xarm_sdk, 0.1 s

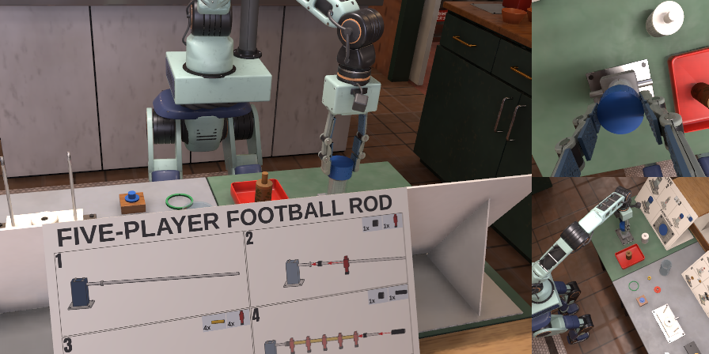R 595 175 127, 1 1 -100, 6 -100 -1, 53. Camera 1568 -290 686, -83 26 -50, 26 96 7
arm.set_servo_cartesian([595.2, 175.2, 126.5, -179.7, -0.3, 3.6])
arm.set_gripper_position(324)

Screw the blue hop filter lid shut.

arm.set_servo_cartesian([595.2, 175.4, 126.5, -179.7, -0.3, -20.8])
arm.set_gripper_position(277)
